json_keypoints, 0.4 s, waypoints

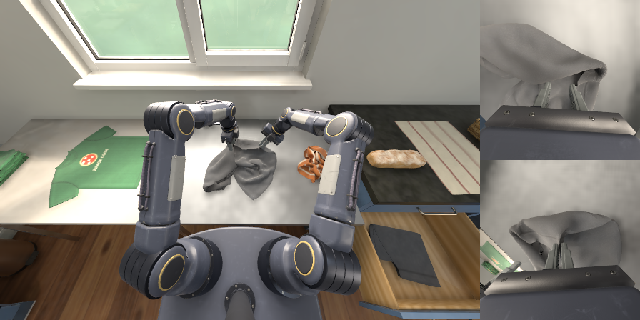R 619 -120 434, 0 50 -87, -43 -78 -45, 6. L 592 41 463, -1 -8 -100, 96 -28 2, 36. Base. Head 0 55. Camera 47 -1 1111, 57 0 -82, 0 -100 0
{"right": {"points": [618.7, -179.8, 537.9, 624.4, -110.1, 439.5, 613.3, -130.3, 427.9]}, "left": {"points": [593.2, 51.4, 582.3, 619.5, 33.7, 463.2, 565.2, 49.3, 462.3]}, "base": [0.0, 0.0, 0.000], "head": [-0.001, 0.961]}

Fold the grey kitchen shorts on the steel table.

{"right": {"points": [619.1, -179.6, 538.0, 625.1, -109.3, 440.0, 613.4, -130.7, 427.7]}, "left": {"points": [607.0, 22.6, 547.5, 634.8, 11.5, 427.9, 578.4, 14.0, 427.9]}, "base": [0.0, 0.3, 0.000], "head": [-0.003, 0.961]}
